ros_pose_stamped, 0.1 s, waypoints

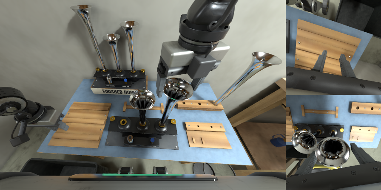R 293 -95 321, 0 0 -100, 22 -98 0, 92. L 263 365 98, 0 0 -100, -2 100 0, 36. Base. Head 0 52. Camera 115 0 518, 62 0 -78, 0 -100 0
right_pose: {position: {x: 0.2933, y: -0.0951, z: 0.3206}, orientation: {x: 0.994, y: 0.111, z: -0.001, w: 0.001}}
right_gripper: {position: 0.0923}
left_pose: {position: {x: 0.2631, y: 0.3647, z: 0.0983}, orientation: {x: -0.010, y: 1.000, z: -0.002, w: 0.002}}
left_gripper: {position: 0.0358}
base: {forward: 0.0000, left: 0.0000, turn_left: 0.000}
head: {pan: 0.000, tilt: 0.900}

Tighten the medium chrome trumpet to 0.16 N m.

right_pose: {position: {x: 0.2938, y: -0.0956, z: 0.3202}, orientation: {x: 0.934, y: 0.356, z: -0.001, w: 0.001}}
left_pose: {position: {x: 0.2637, y: 0.3647, z: 0.0979}, orientation: {x: -0.010, y: 1.000, z: -0.002, w: 0.002}}
head: {pan: -0.005, tilt: 0.887}
